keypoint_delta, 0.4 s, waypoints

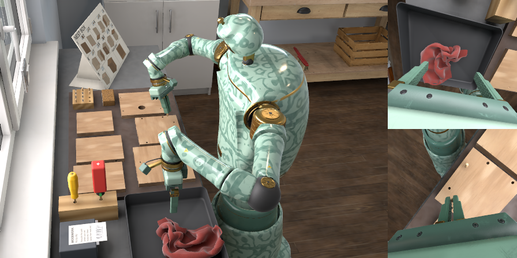R -47 1123 1644, 28 94 -17, -47 -2 -88, 6. L -12 1024 1036, 0 100 0, -19 0 98, 110. Base. Camera 1215, 3 59 80, 100 -6 0

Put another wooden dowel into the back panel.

R520512485501499509513500518 B500500500
